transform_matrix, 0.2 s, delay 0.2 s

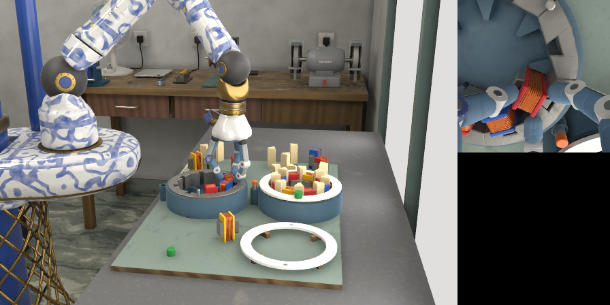R 464 -146 78, -3 1 -100, 99 12 -3, 30, tips 0 -24 147, 21 11 147, -18 10 147. Base. Camera 421 -1359 528, 3 95 -31, 100 -4 -1
matrix: -0.117 0.993 -0.032 0.464 0.993 0.117 0.011 -0.146 0.014 -0.031 -0.999 0.078; gripper: 0.030; thumb: 0.000 -0.024 0.147; index: 0.021 0.011 0.147; middle: -0.018 0.010 0.147
base: 0.000 0.000 0.000

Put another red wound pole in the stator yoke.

matrix: -0.117 0.993 -0.033 0.464 0.993 0.117 0.011 -0.146 0.014 -0.031 -0.999 0.078; gripper: 0.036; thumb: 0.000 -0.026 0.146; index: 0.024 0.012 0.147; middle: -0.022 0.013 0.147
